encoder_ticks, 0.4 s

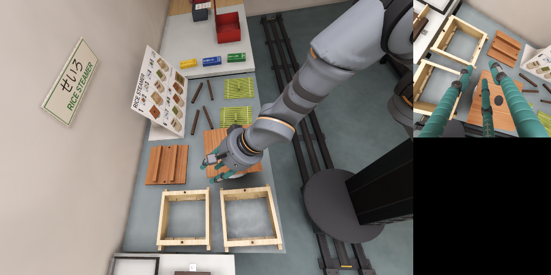R joints 5 -15 38 119 28 -13 98, 706 50 226, 56 2 -83, 78 -35 52, 47. Torso joints 837. Base. Camera 623 272 813, 15 -51 -85, -99 -3 -16
2104,1875,2478,3400,2369,1896,3159,47,837,0,0,2048

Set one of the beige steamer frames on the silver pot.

1950,1984,2584,3278,2449,1840,2950,47,837,0,0,2048
